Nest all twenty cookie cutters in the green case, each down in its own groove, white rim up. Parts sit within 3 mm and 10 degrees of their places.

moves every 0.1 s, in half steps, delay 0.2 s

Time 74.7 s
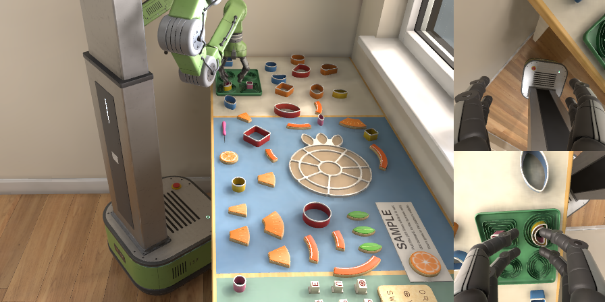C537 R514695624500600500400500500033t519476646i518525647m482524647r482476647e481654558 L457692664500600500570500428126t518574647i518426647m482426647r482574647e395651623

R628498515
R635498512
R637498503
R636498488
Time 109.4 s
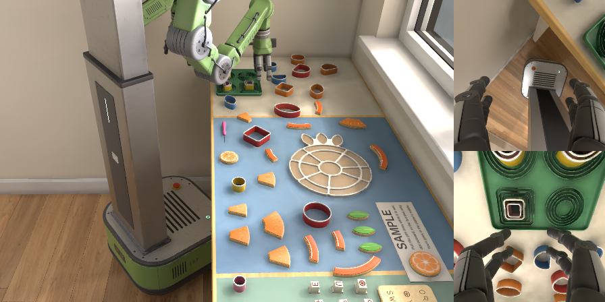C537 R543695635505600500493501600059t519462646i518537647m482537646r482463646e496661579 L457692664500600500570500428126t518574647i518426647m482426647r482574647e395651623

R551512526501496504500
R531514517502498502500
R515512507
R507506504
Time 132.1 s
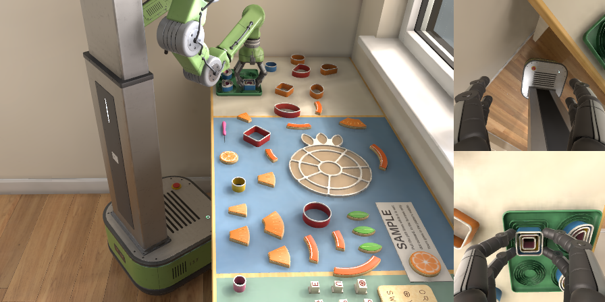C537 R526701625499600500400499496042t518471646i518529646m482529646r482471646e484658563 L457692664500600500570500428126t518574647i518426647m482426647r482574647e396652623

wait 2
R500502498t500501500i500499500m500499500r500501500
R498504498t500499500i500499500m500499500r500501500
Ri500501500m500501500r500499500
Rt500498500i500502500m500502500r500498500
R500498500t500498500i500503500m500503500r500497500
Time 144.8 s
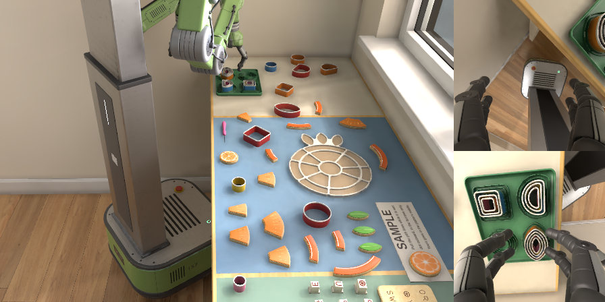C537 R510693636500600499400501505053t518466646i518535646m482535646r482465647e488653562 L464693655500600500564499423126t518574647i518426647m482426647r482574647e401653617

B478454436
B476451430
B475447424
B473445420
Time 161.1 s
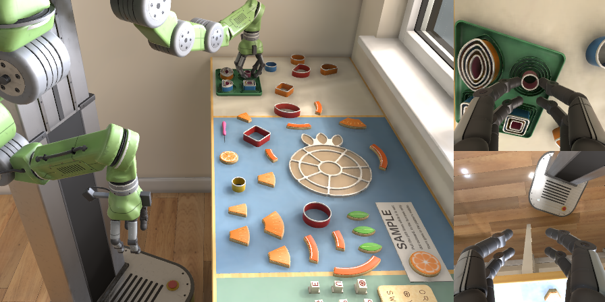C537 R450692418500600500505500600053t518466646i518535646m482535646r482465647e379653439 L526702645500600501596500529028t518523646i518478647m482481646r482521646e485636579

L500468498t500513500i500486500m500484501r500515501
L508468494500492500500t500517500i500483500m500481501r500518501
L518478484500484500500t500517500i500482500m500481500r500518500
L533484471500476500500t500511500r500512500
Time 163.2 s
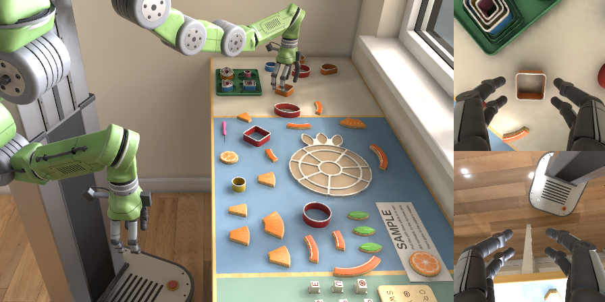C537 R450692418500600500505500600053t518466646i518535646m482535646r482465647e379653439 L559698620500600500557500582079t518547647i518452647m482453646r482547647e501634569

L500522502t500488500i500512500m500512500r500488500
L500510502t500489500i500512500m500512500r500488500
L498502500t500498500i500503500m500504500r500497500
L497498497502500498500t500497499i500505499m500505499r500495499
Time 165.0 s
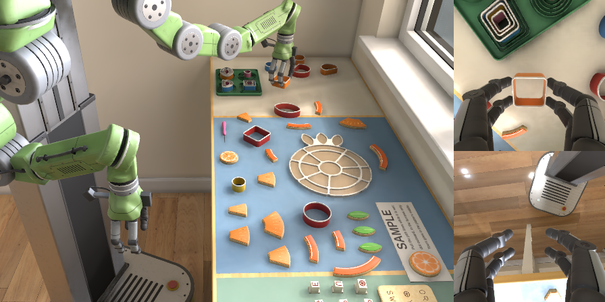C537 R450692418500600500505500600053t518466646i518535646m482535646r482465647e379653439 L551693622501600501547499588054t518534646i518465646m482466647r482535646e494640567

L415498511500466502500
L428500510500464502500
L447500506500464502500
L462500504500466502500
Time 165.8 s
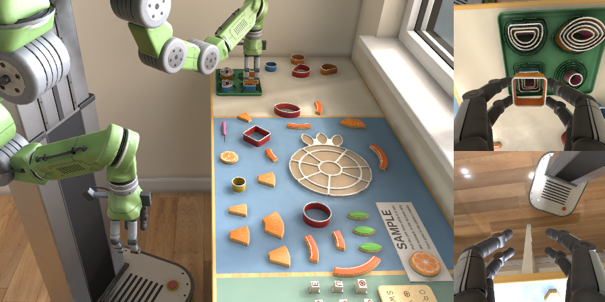C537 R450692418500600500505500600053t518466646i518535646m482535646r482465647e379653439 L526693625500600501500499600054t518534646i518465646m482466647r482535646e481649564

hold
L498500500
hold
hold
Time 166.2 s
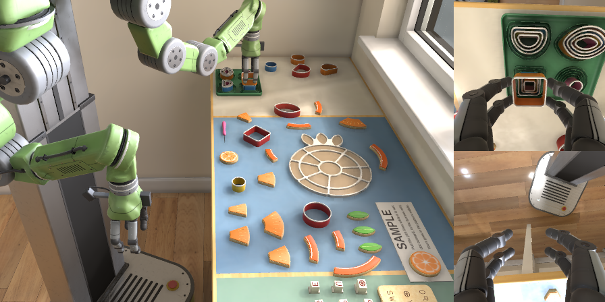C537 R450692418500600500505500600053t518466646i518535646m482535646r482465647e379653439 L525694625500600501497499600054t518534646i518465646m482466647r482535646e480649564

hold
L500506498500502500500
L502514498500504500500
L502522498
L500524500
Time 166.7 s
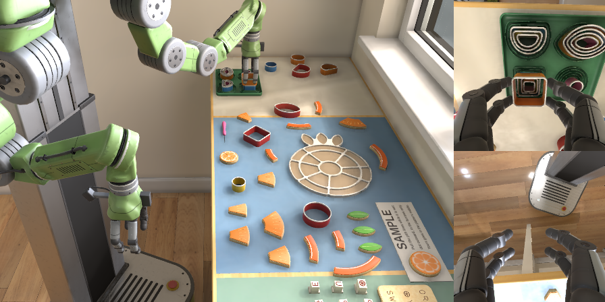C537 R450692418500600500505500600053t518466646i518535646m482535646r482465647e379653439 L525696625500600500498500600054t518534646i518465646m482466647r482535646e480650564

L498520498
L498514498
L498508498
L498504500
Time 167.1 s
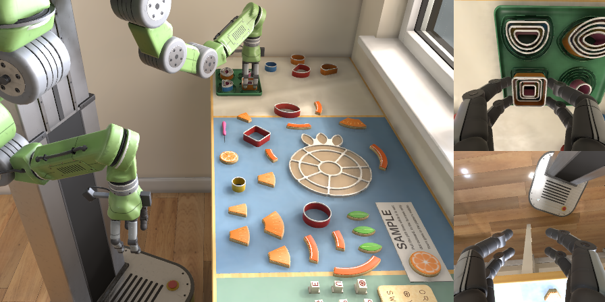C537 R450692418500600500505500600053t518466646i518535646m482535646r482465647e379653439 L526700625500600500499500600054t518534646i518465646m482466647r482535646e480651564

L498502500
hold
hold
hold
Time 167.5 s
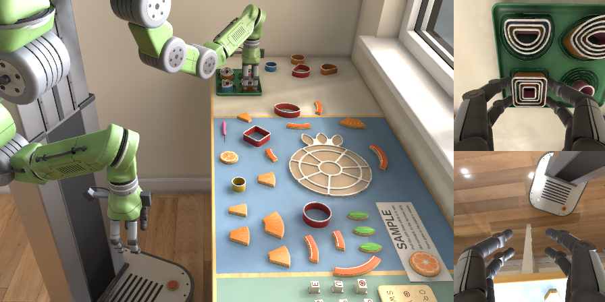C537 R450692418500600500505500600053t518466646i518535646m482535646r482465647e379653439 L526701625500600501499499600054t518534646i518465646m482466647r482535646e480652564

L498500498t500499500i500502500m500502500r500498500
L498502498t500499500i500501500m500501500r500499500
Lt500501500i500499500m500499500r500501500
Lt500502500i500498500m500498500r500502500
L498498500t500503500i500497500m500497500r500503500
L498494500t500503500i500497500m500497500r500503500
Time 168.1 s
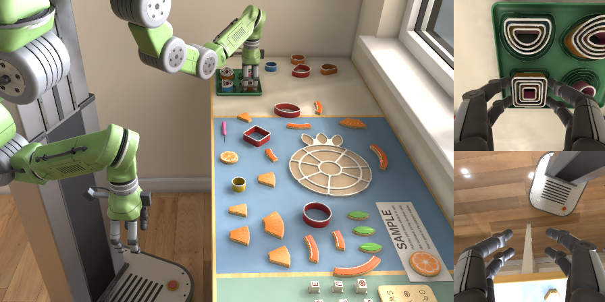C537 R450692418500600500505500600053t518466646i518535646m482535646r482465647e379653439 L526702625500600501499499600056t518536647i518464647m482464647r482536647e480652564

L498480500t500508500i500492500m500491500r500508500
L501466496t500511500i500490500m500489500r500510500
L505468489500504500500
L513476478500506500500i500495500
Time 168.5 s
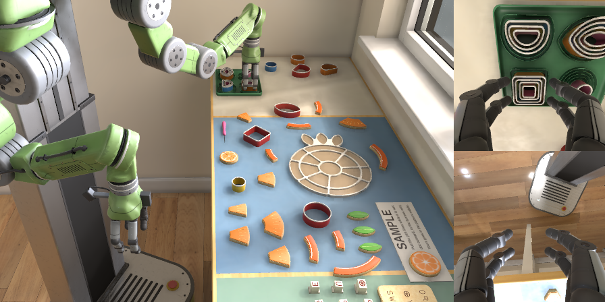C537 R450692418500600500505500600053t518466646i518535646m482535646r482465647e379653439 L526698625500600501499499600071t518544647i518457647m482457647r482544647e480651564

L525486465498510500500t500501500
L536490449500512500500
L546494433500514500500
L555496422500514500500
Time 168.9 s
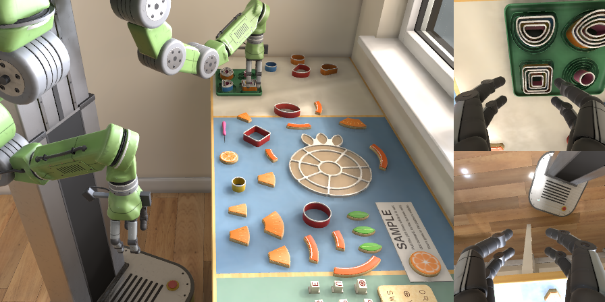C537 R450692418500600500505500600053t518466646i518535646m482535646r482465647e379653439 L531695618500600500505500600080t518548647i518452647m482452647r482548647e482650561

L561496413498514500500
L564498410498512500500
L561498411498512500500
L558500417500514500500
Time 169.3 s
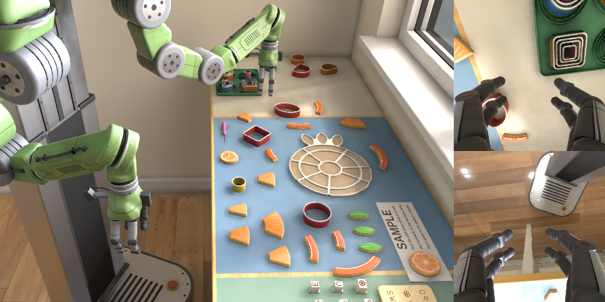C537 R450692418500600500505500600053t518466646i518535646m482535646r482465647e379653439 L543694601500600500515500599080t518548647i518452647m482452647r482548647e486652553

L551502428500514500500
L540508441498514500500
L528512457498510500500
L517516471498508500500
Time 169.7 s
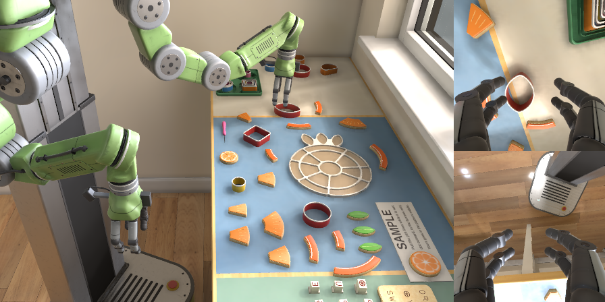C537 R450692418500600500505500600053t518466646i518535646m482535646r482465647e379653439 L555695586500600500525500597080t518548647i518452647m482452647r482548647e491652547

L507510485
L501506494
hold
L498498498
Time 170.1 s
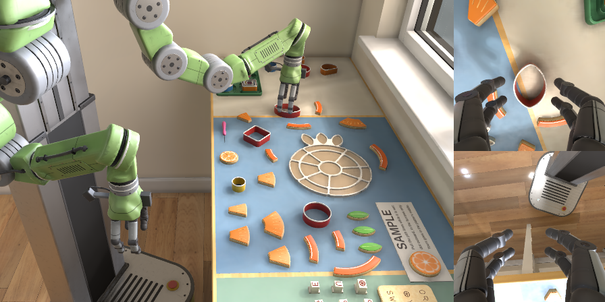C537 R450692418500600500505500600053t518466646i518535646m482535646r482465647e379653439 L557698582500600499528501596080t518548647i518452647m482452647r482548647e492653546

hold
hold
L500512502t500497500i500503500m500503500r500497500
L500524502502500498500t500491500i500508500m500508500r500492500
L498522502t500488500i500512500m500512500r500488500
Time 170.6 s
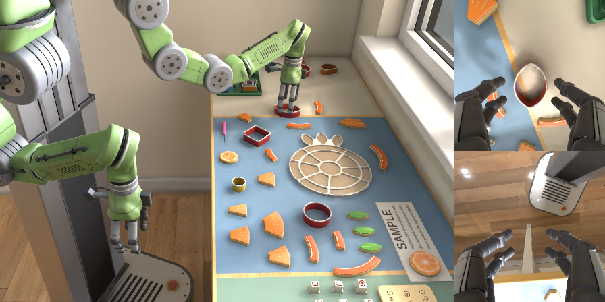C537 R450692418500600500505500600053t518466646i518535646m482535646r482465647e379653439 L558699582500600499528501596079t518548647i518452647m482452647r482547647e492653546

L498510500t500490500i500512500m500512500r500488500
L498502500t500498500i500504500m500504500r500496500
Lt500497499i500505499m500505499r500495499
Lt500497499i500505499m500505499r500495499
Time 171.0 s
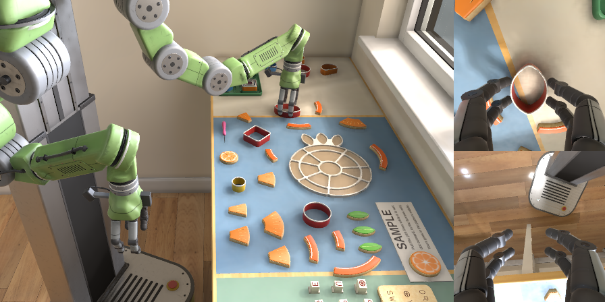C537 R450692418500600500505500600053t518466646i518535646m482535646r482465647e379653439 L558702582500600500528500596056t518536646i518464647m482464647r482536647e491655545

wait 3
L498494498
L498488498
L498474500
L496464501500498500500
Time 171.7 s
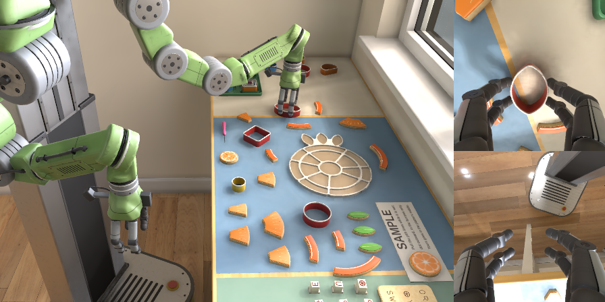C537 R450692418500600500505500600053t518466646i518535646m482535646r482465647e379653439 L558702582500600500528500596054t518535646i518465646m482465646r482535646e492654545

L490462508500492500500
L481468520500484500500
L466474539500470500500
L453482555500458500500
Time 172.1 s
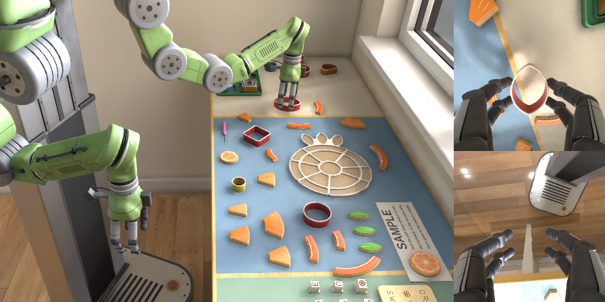C537 R450692418500600500505500600053t518466646i518535646m482535646r482465647e379653439 L556695584500600500523499597054t518535646i518465646m482465646r482535646e491652546

L438490572500448502500
L427496586500440502500
L421496595500436500500
L418498600500436500500
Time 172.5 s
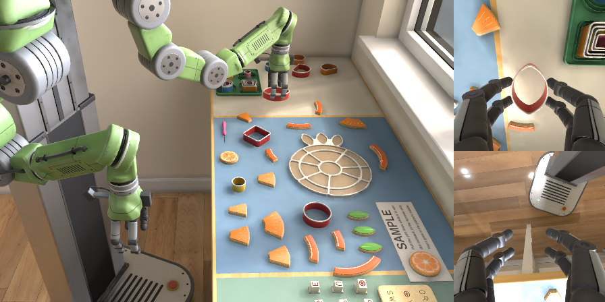C537 R450692418500600500505500600053t518466646i518535646m482535646r482465647e379653439 L544693599500600500486500599054t518535646i518465646m482465646r482535646e487652552

L415498602500438500500
L413498601502438500500
L416498598502436502500
L424498591502436502500
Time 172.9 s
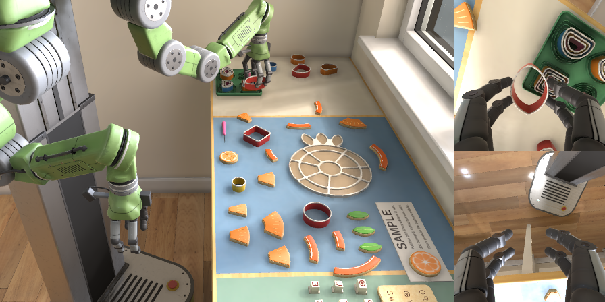C537 R450692418500600500505500600053t518466646i518535646m482535646r482465647e379653439 L527693620500600500443501582054t518535646i518465646m482465646r482535646e481652562

L432496581502436500500
L438498572502436500500
L449498560502436500500
L458498548502438500500
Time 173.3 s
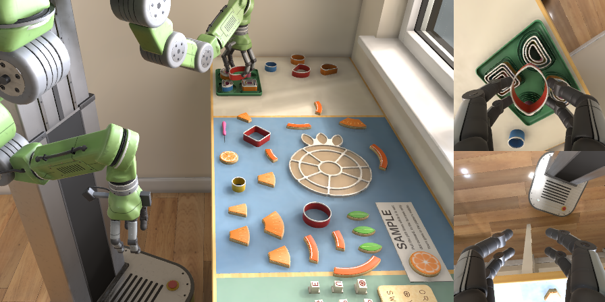C537 R450692418500600500505500600053t518466646i518535646m482535646r482465647e379653439 L512693638500600500412500547054t518535646i518465646m482465646r482535646e476649573

L470498534502444500500
L478498526500452500500
L486500515500466500500
L490502510502478500500
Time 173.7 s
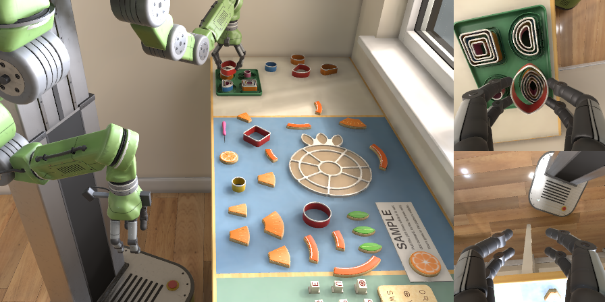C537 R450692418500600500505500600053t518466646i518535646m482535646r482465647e379653439 L505693647500600499400500508054t518535646i518465646m482465646r482535646e474646578

L493504505502488500500
L498502502
hold
hold
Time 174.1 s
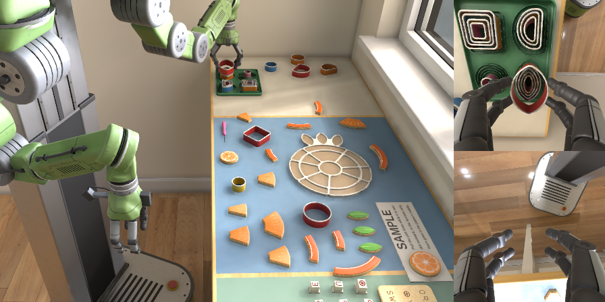C537 R450692418500600500505500600053t518466646i518535646m482535646r482465647e379653439 L503694649500600500400500497054t518535646i518465646m482465646r482535646e473646579

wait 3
L498508498
L501516496
L501522496
L502522498
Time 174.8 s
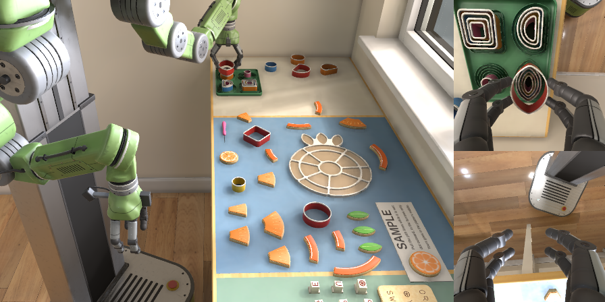C537 R450692418500600500505500600053t518466646i518535646m482535646r482465647e379653439 L503695648500600500400500497054t518535646i518465646m482465646r482535646e473647579

L500520498
L498514498
L498508498
L498504500
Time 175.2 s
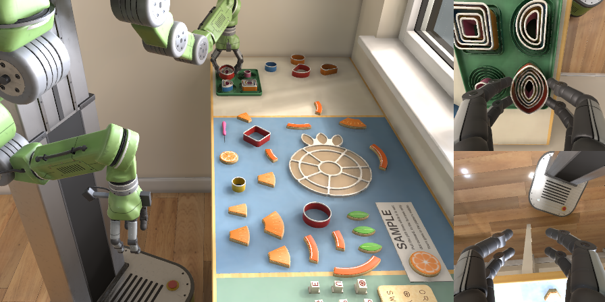C537 R450692418500600500505500600053t518466646i518535646m482535646r482465647e379653439 L504700648499600500400499497054t518535646i518465646m482465646r482535646e473648578

hold
hold
hold
L498500498t500499500i500502500m500502500r500498500
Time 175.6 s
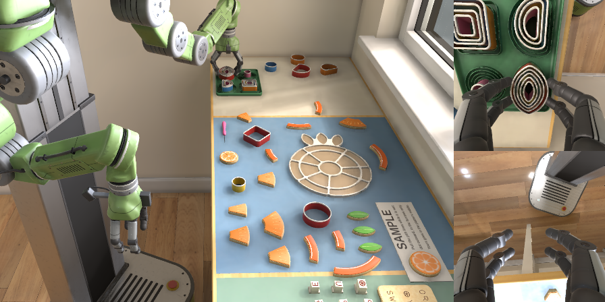C537 R450692418500600500505500600053t518466646i518535646m482535646r482465647e379653439 L504701648500600500400500497054t518535646i518465646m482465646r482535646e473648578

L498502498t500499500i500501500m500500501r500499500
L500502498t500501500i500499500m500499500r500501500
Lt500502500i500498500m500498500r500502500
Lt500503500i500497500r500503500
L498494498t500503500i500497500m500497500r500503500
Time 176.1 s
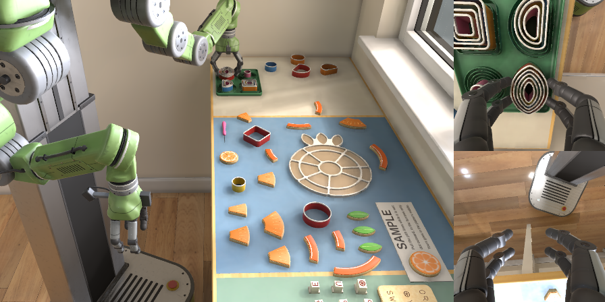C537 R450692418500600500505500600053t518466646i518535646m482535646r482465647e379653439 L504701648500600500400500497057t518536646i518464646m482463647r482536646e473648578

L498480498t500503500i500497500m500497500r500503500
L499468496i500497500m500497500
L505468487500504500500r500502500
L511478472500506500500
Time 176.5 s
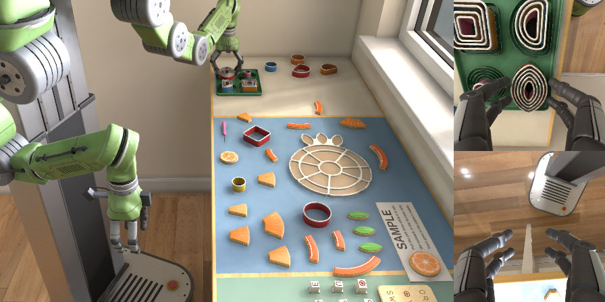C537 R450692418500600500505500600053t518466646i518535646m482535646r482465647e379653439 L504698648500600500400500497063t518540646i518460646m482460647r482539646e473647578

L520486449500508500500
L529490429498510500500
L539494409498512500500
L547496392500512500500
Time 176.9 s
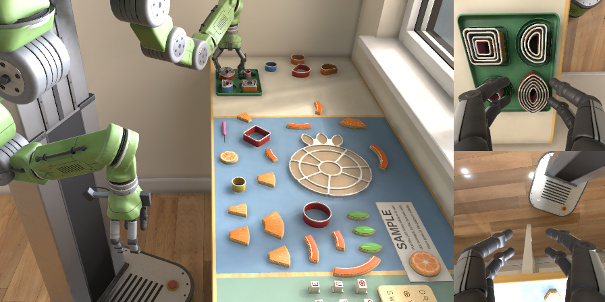C537 R450692418500600500505500600053t518466646i518535646m482535646r482465647e379653439 L508695639500600500400500503065t518540646i518459646m482460647r482540646e474651572

L551498378500512502500
Re500502500 L554498371498512502500e501514422
L557500369498512500500
L557500367498512500500
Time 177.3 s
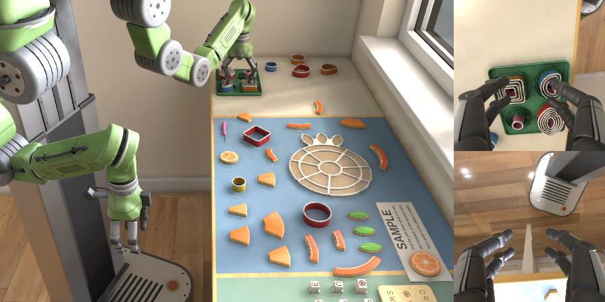C537 R450692418500600500505500600053t518466646i518535646m482535646r482465647e379653439 L518694615500600501401500512065t518540646i518459646m482460647r482541646e475657556

L555502369498512500500
L555500369498512500500
L555500367498512500500
L555500367498512502500
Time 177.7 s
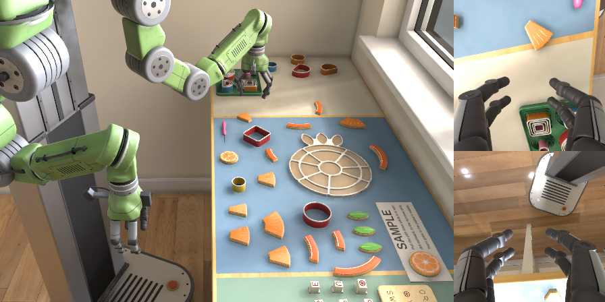C537 R450692418500600500505500600053t518466646i518535646m482535646r482465647e379653439 L530694588500600501402500520065t518540646i518459646m482460647r482541646e474660542

L553500367498512502500
L549500368498512500500
L543500366498512498500
L540500363498512500500
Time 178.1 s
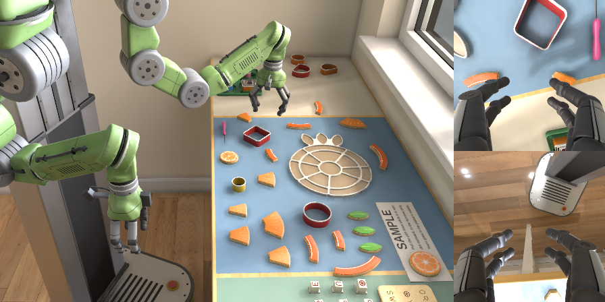C537 R450692418500600500505500600053t518466646i518535646m482535646r482465647e379653439 L542694560499600501404499529065t518540646i518459646m482460647r482541646e476660532

L530500359498512500500
L520498359498512500500
L510498357498512500500
L500500358498510500500
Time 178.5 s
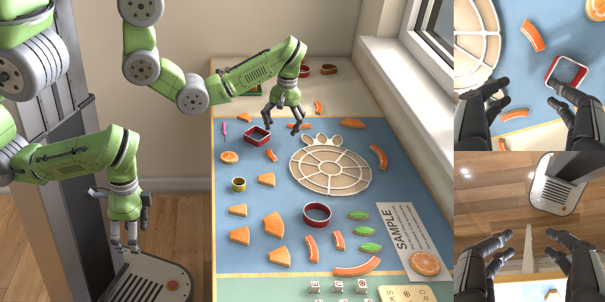C537 R450692418500600500505500600053t518466646i518535646m482535646r482465647e379653439 L548694531500600501407499537065t518540646i518459646m482460647r482541646e477660524

L487500360498510500500
L476498361496512499500
L459498365496512499500
L438498377498512500500
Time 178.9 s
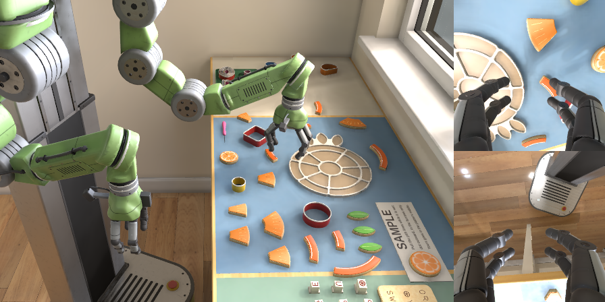C537 R450692418500600500505500600053t518466646i518535646m482535646r482465647e379653439 L547694502500600501410500544065t518540646i518459646m482460647r482541646e476660515

L411500412498512500500
L394500451498512500500
R498498502 L397504485498512502500
L409510502500512502500
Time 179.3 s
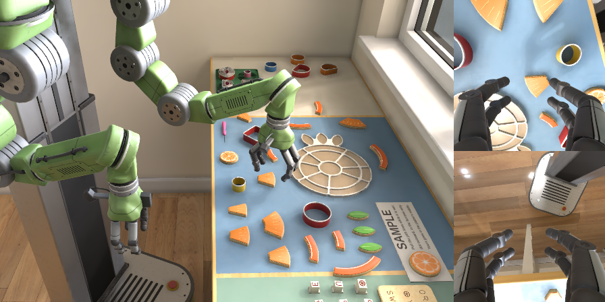C537 R450692418500600500505500600053t518466646i518535646m482535646r482465647e379653439 L530694483501600500414501552065t518540646i518459646m482460647r482541646e465660513

L435516508500510502500
L459518507500506502500
L479514503500504502500
L489508502
